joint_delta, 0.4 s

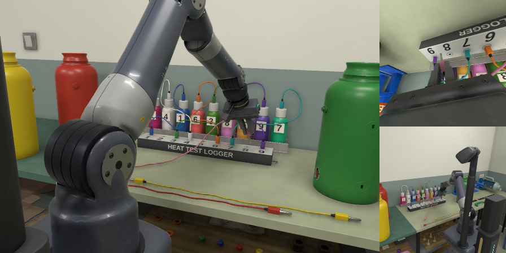R joints 14 45 73 -11 30 -3, 677 -172 118, 50 -22 -84, 11 98 -19, 12. Torso joints 432. Base. Camera -308 -289 375, 92 31 -25, 32 -95 2

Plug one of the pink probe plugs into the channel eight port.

R503546454603465535488 B500500500
